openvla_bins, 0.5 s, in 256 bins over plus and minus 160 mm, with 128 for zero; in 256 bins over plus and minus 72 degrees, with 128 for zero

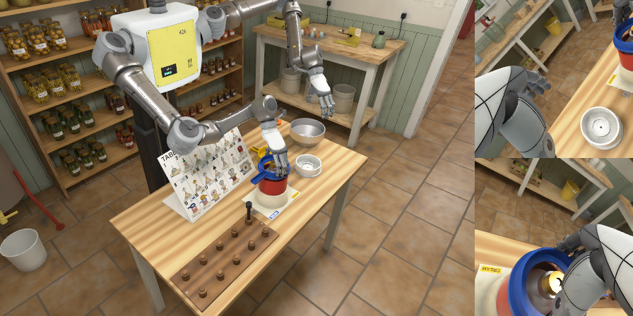R 156 21 1228, -2 77 63, 38 59 -71, 104, tips 8 -15 129, 25 114 134, 7 115 134, -11 112 131. L 346 -216 1360, 1 78 62, -36 -58 73, 104, tips 7 22 127, 25 -124 127, 7 -125 128, -12 -125 124. Base. Camera 971, -1 -78 -63

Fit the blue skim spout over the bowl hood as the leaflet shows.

128 143 140 128 128 128 242 130 122 127 129 135 126 128 132 127 128 132 127 128 128 128 128 128 128 255 128 128 128 128 128 128 128 128 128 128 128 128 128 128 128
